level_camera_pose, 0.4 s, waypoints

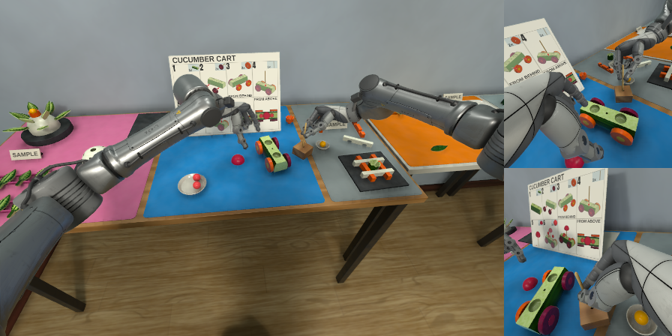R 187 466 641, -68 67 -30, -35 6 93, 0, tips 17 40 134, 18 58 136, 7 47 76, -11 45 67. L -1 429 575, 42 90 -13, -40 5 -92, 49, tips 11 -6 134, 16 -96 136, 7 -47 80, -11 -43 71. Base. Camera 556, 0 71 71, 100 0 0
R547617410432567470465506593000t500500500i500500500m500500500r500500500 L500607394542590487460505408049t500500500i500500500m500500500r500500500 B500500500

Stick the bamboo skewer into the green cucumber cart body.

R529609405437568462450502587000t501505498i501494498 L507594391563577487477502403052t500502500i500498500m500500501r501500500
